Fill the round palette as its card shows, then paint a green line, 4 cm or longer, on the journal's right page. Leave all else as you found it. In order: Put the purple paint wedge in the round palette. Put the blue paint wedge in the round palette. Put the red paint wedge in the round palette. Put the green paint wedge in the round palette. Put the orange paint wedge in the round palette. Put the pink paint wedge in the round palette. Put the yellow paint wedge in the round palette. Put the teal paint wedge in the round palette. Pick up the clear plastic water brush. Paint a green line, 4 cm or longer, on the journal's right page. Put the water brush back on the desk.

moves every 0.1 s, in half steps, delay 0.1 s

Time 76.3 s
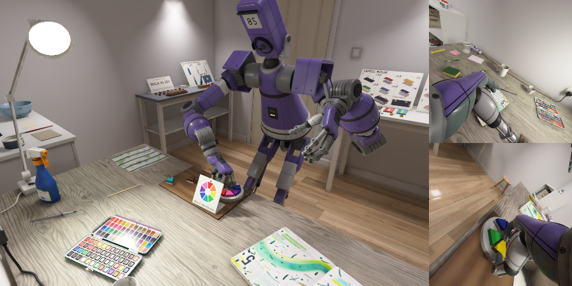C524 R507645459488598485580501440020t517522607i518569608m506545562r489543556e472591549 L562574410422562506493482598096t515512623i521394624m504394625r487393622e644593459

R493468503498504500500t500497499i499506499m500499506r500499505
R478470506498516498500r500500506
R461482511500528498500m500500506r501499506
R455492514500534500500m500500506
R453498513500536500500m500500505r501498504
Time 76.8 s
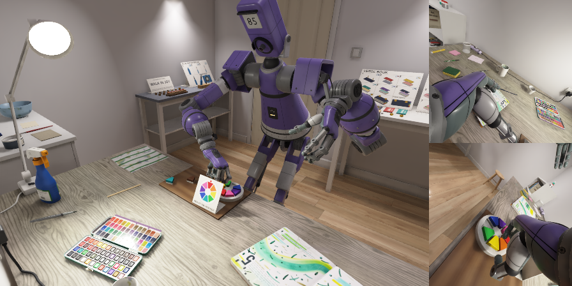C524 R499639461485598487565500424025t517519606i517575607m506543572r490541564e469589555 L562574410422562506493482598096t515512623i521394624m504394625r487393622e644593459

R453500513500536500500m500500503
R453500513500536500500
R453500513500536500500e493496525
R451500513500536500500
R453500513500534502500
